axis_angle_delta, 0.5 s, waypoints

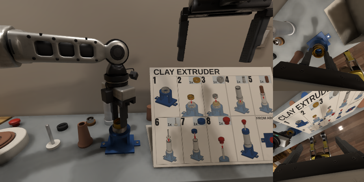R 395 -83 309, 0 0 -100, 0 -100 0, 110. L 419 139 106, 0 0 -100, -58 -81 0, 39. Base. Head 12 20. Camera 131 20 319, 92 20 -35, 21 -98 0

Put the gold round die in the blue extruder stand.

right position: 0.0 0.0 0.0
left position: 0.0 0.0 -0.6; rotation: -0.21 -0.16 0.96 0.5; gripper: 2.9
base: -0.1 0.0 0.0
